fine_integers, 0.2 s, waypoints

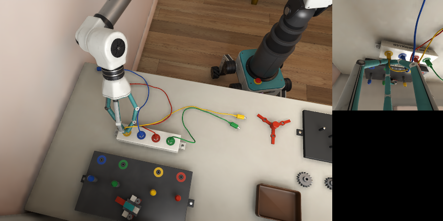R 454 -780 851, 49 -4 -87, 50 83 25, 1, tips 0 -4 198, 3 11 200, -4 3 199. Base. Camera 690 -656 1556, -38 3 -93, 11 99 -1
45417,-77997,85063,7829,25113,1510,123,0,-448,19792,312,1125,19994,-391,293,19896,0,0,0

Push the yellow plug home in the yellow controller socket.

45381,-77944,85209,7848,25119,1527,1557,0,962,19303,-1420,-805,18992,1460,-816,18979,2,1,-2
